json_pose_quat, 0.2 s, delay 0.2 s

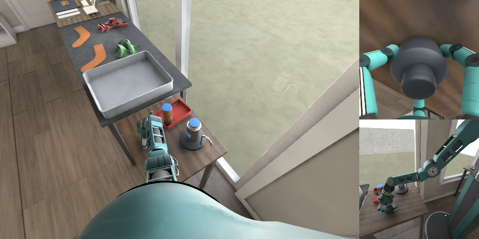R 588 36 24, 0 1 -100, -83 -56 -1, 74, tips 0 -46 152, 39 23 152, -39 22 152. Base. Head -14 55. Camera 98 -17 875, 56 -14 -82, -24 -97 0
{"arm": {"position": [0.588, 0.036, 0.024], "rotation": [0.003, -0.883, 0.470, 0.000], "gripper": 0.074, "thumb": [0.000, -0.046, 0.152], "index": [0.039, 0.023, 0.152], "middle": [-0.039, 0.022, 0.152]}, "base": [0.000, 0.000, 0.000], "head": [-0.243, 0.960]}

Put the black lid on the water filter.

{"arm": {"position": [0.587, 0.026, 0.050], "rotation": [0.002, -0.889, 0.458, 0.001], "gripper": 0.059, "thumb": [0.000, -0.018, 0.144], "index": [0.002, 0.002, 0.137], "middle": [-0.003, 0.002, 0.137]}}
